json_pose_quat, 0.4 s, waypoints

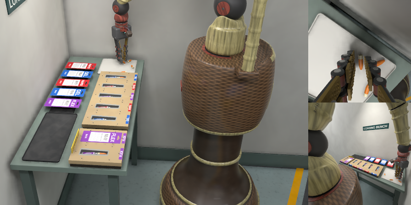R 492 -322 31, -1 -2 -100, -82 -57 2, 18. Camera 339 1397 871, -1 -84 -54, -100 -1 3
{"arm": {"position": [0.492, -0.322, 0.031], "rotation": [0.010, 0.887, -0.461, -0.001], "gripper": 0.018}}

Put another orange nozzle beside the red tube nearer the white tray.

{"arm": {"position": [0.491, -0.321, 0.023], "rotation": [0.010, 0.887, -0.461, 0.000]}}
